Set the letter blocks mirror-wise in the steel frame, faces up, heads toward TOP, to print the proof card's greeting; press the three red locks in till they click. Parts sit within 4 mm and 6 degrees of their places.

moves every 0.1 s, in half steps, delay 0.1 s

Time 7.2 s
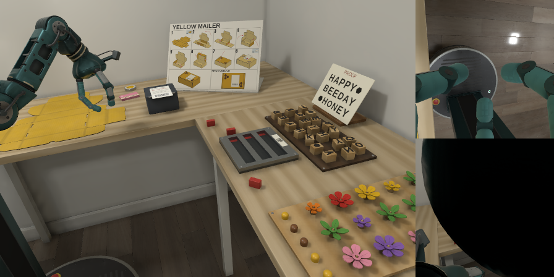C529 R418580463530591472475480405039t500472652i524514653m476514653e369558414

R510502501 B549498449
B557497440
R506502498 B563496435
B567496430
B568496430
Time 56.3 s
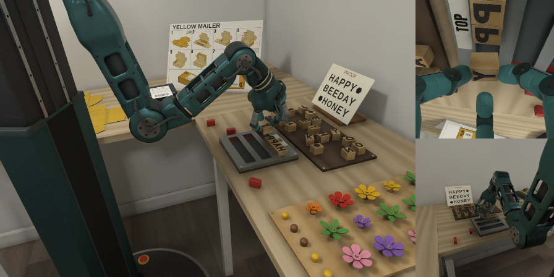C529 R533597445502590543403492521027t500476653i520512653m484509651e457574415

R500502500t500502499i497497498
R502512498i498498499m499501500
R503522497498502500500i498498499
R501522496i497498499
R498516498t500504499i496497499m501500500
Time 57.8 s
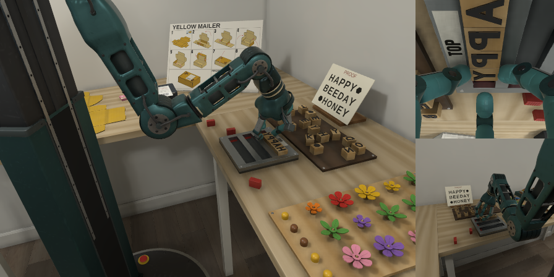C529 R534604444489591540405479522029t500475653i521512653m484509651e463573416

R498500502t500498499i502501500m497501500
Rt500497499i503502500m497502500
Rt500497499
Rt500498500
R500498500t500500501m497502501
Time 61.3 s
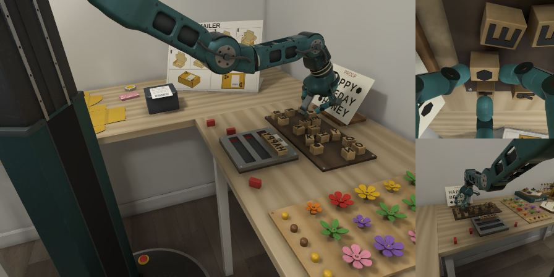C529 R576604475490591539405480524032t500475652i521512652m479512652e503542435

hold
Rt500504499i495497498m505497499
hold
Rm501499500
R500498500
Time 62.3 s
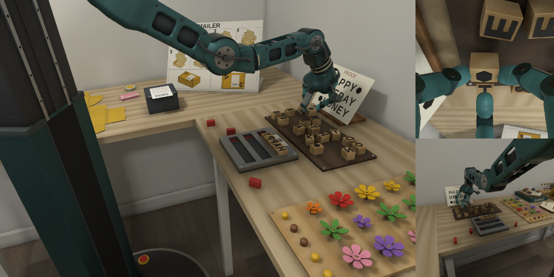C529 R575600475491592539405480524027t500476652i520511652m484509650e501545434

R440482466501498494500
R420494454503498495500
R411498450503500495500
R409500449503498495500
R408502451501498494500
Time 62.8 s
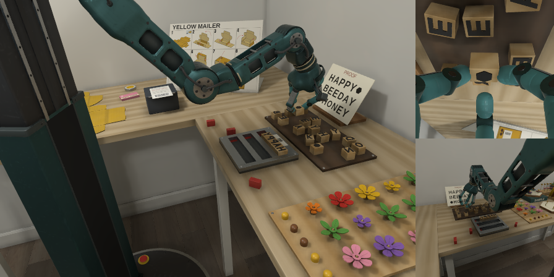C529 R558596465496591541404485523027t500476652i520511652m484509650e482563426

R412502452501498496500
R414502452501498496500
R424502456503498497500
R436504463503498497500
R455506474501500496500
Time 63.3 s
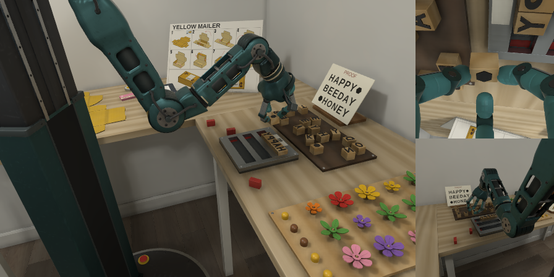C529 R537596453500591542403490522027t500476652i520511652m484509650e462573418

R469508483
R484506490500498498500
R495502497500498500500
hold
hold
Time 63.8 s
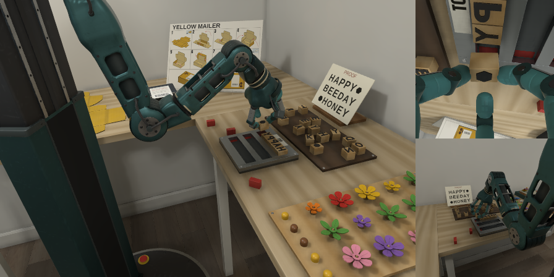C529 R531597450502591542403492521027t500476652i520511652m484509650e456575417

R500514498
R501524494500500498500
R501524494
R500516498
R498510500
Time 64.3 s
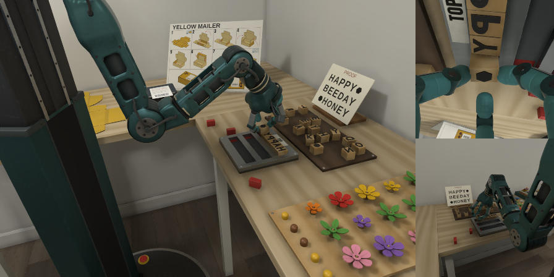C529 R532601449502590543403493521027t500476652i520511652m484509650e454575416

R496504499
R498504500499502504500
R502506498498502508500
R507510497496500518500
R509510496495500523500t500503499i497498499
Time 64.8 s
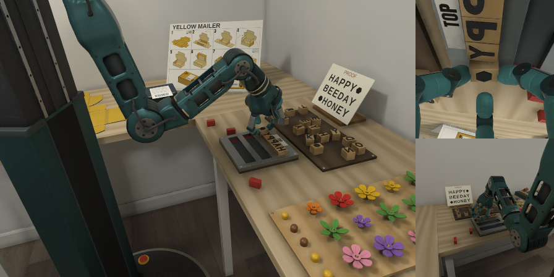C529 R531603449499591542403489522027t500476652i520511652m484509650e457574416

R506506499496500518500t500501500i499499500
Rt500499500i501500500
Rt500498500i501501500m499501500
R498498502t500498500i502501500m498501500
Rt500498500m497502500
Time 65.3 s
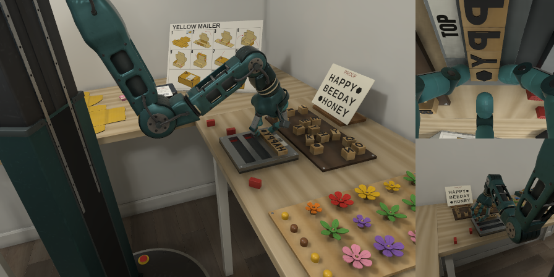C529 R532604449490591540405480522030t500474652i521512652m484509650e461573417

hold
hold
Ri501501500m496502501
Rm496502501
R500494500m496502502
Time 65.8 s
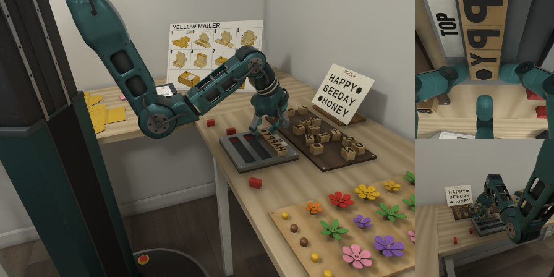C529 R532604449490591540405480522035t500472652i523513652m480512651e461573417

R500486500i501501500
R505472505m498501501
R509466516
R524474540
R538486562
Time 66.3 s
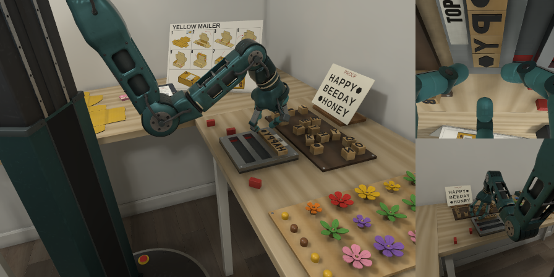C529 R533599451490591540405480522039t500472652i524514652m476514653e466572419

R550496581500498502500
R554500588
R549502583
R540500568
R530500550
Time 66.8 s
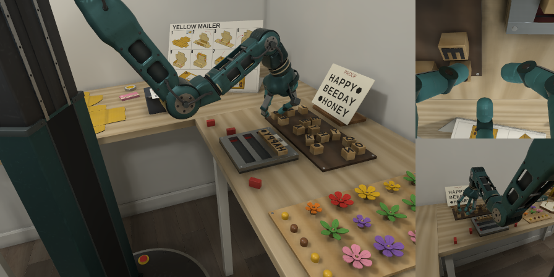C529 R545598471489591539405479521039t500472652i524514652m476514653e479564430

R523498536500500498500
R512500519
hold
hold
hold
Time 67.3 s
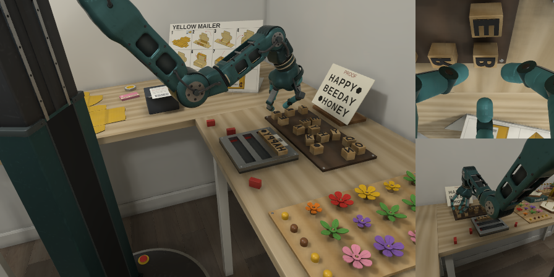C529 R550598478489591539404479521039t500472652i524514652m476514653e482562433

hold
R497512505500498500500
R494522511
R493526513
R496522509
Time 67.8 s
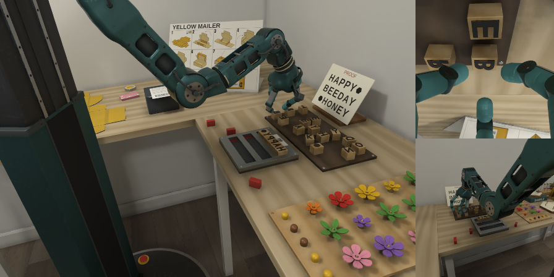C529 R549601479489591539404479520039t500472652i524514652m476514653e481562433

R499518504
R500512500t500503500i498499500m503499500
R500506498t500505500i496498500m504498500
R500504498
Rt500502499i497498499m503498499
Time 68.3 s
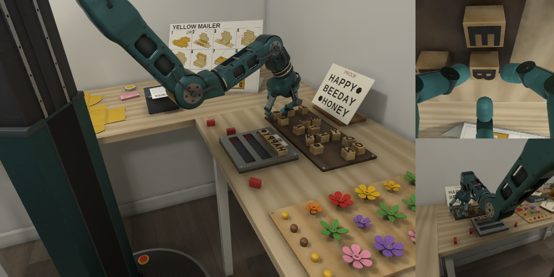C529 R548604480489591539404480520033t500476652i522513652m479512653e480563433

Rt500504499i495497498m505497498
hold
Ri495497498m504497498
Rt500504498i494497498
hold
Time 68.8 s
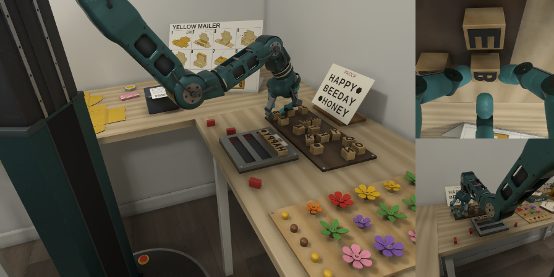C529 R548604480489591539404480520027t500477652i521512652m484509650e480563433

R500498500
R500490500
R500480500
R499466496
R495460487500500498500
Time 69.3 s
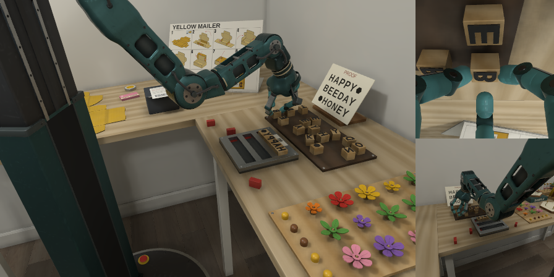C529 R548602480489591539404480520026t500477652i521512652m485509650e480562433

R486466460501500496500
R476482433501500496500
R468494411501500496500
R466498404501500496500
R465500400501502494500
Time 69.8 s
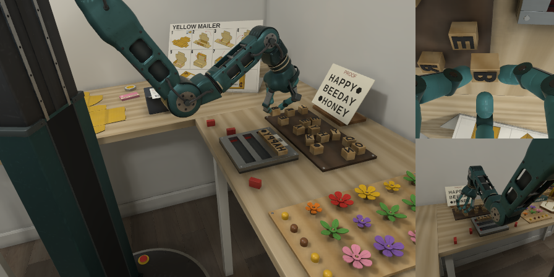C529 R543596465492591540404483520026t500477652i521512652m485509650e473568424

R464500402501502494500
R464502402501500496500
R464502402501500496500
R466500402501500494500
R467500407501500494500
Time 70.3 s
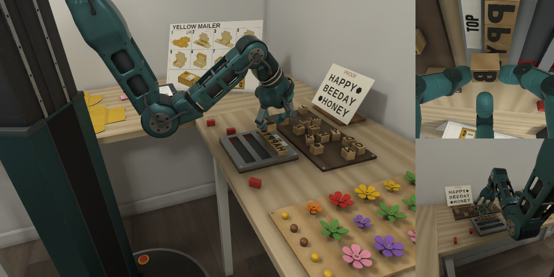C529 R534596440498591541403488521026t500477652i521512652m485509650e460574414

R471500418501500496500
R474502431501502496500
R481506449
R487510464500500498500
R494506480
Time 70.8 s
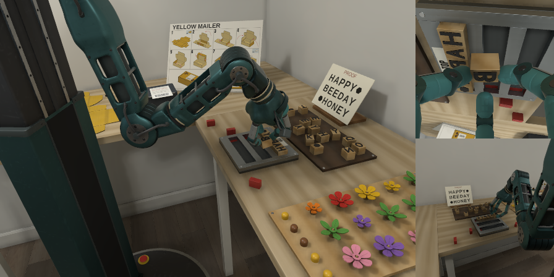C529 R528597422501591542403491522026t500477652i521512652m485509650e453575410

hold
hold
hold
R502514498
R503524497
R501526496
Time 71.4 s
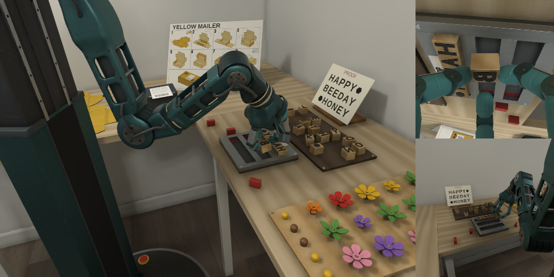C529 R528599420502591542403491522026t500477652i521512652m485509650e452575410

R500516498
R498510500
R496504499
R496504499500500502500
R502506498496500507500
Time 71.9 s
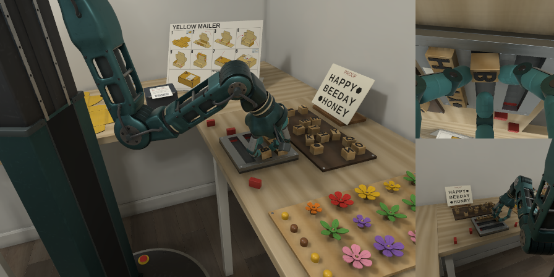C529 R527602419502590543403491522026t500477652i521512652m485509650e450576410

R507510497494500517500
R509510496495500523500t500503499i497498498
R507506497496500518500t500501500i499499500
R502502500t500499500i501500500m499500500
R496500501t500499500i501501500m499501500
